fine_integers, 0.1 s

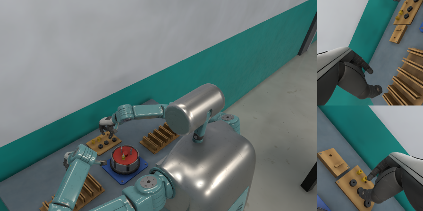R 570 38 125, 2 0 -100, 98 20 2, 14, tips 15 26 124, 15 68 125, 7 43 74. L 429 333 203, 7 26 -96, -97 25 -1, 21, tips 15 -22 125, 15 -72 126, 6 -43 74. Base. Camera -261 653 1142, 50 -61 -62, -72 -69 9
57040,3834,12501,19758,24280,222,1433,1507,2622,12444,1497,6799,12499,652,4311,7415,42875,33314,20342,-17830,23072,2356,2065,1515,-2200,12459,1530,-7204,12583,598,-4328,7411,0,0,0

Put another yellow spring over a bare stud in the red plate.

61540,3374,10216,20878,23311,204,1437,1530,2630,12442,1476,6804,12494,647,4298,7407,42862,33310,20303,-17834,23081,2352,2061,1533,-2175,12462,1520,-7173,12577,583,-4366,7382,-2,-6,0
